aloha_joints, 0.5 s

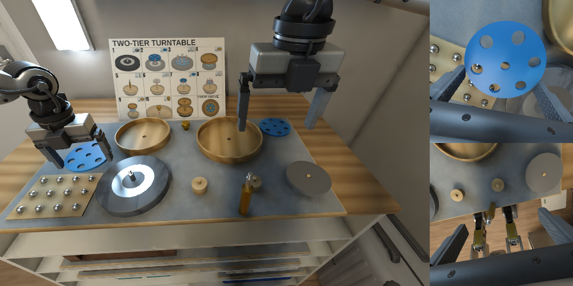R joints 111 37 -86 107 -69 101 -107, 384 -124 238, 0 0 -100, 0 -100 0, 110. L joints 111 55 -121 95 -79 76 -135, 468 314 77, 1 0 -100, 17 -99 0, 106. Torso joints 392. Base. Camera 124 -4 423, 75 -4 -66, -5 -100 0
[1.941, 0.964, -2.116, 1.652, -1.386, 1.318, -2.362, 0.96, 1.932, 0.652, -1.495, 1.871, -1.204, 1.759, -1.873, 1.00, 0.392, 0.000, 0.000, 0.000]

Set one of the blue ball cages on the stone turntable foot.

[2.030, 0.853, -2.067, 1.914, -1.330, 1.342, -2.104, 0.85, 1.933, 0.651, -1.494, 1.870, -1.203, 1.760, -1.874, 1.00, 0.391, 0.000, 0.000, 0.000]
